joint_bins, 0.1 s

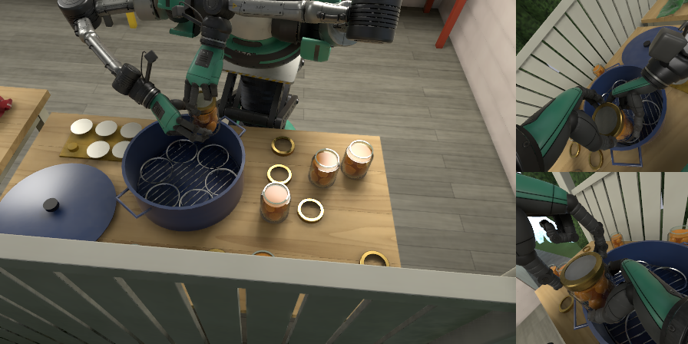R joints 91 76 -82 131 123 -30 20, 415 -43 160, -42 73 -53, 87 49 0, 72, tips 14 3 125, 24 90 126, 6 89 125, -9 40 58, -21 40 53. L joints 146 25 -95 125 87 -82 95, 414 -37 240, -1 1 -100, -99 12 1, 65, tips 16 -5 125, 24 -86 125, 6 -85 125, -10 -43 56, -22 -42 51. Torso joints 102. Base. Camera 1028 268 854, -57 -14 -81, -27 96 2

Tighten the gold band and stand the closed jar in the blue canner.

128 128 128 128 128 128 128 152 128 128 128 128 128 128 128 128 128 128 128 128 128 128 128 117 141 133 129 131 148 79 133 128 128 128 128 128 128 128 128 128 128 128 128 128 128 128 128 128 128 128
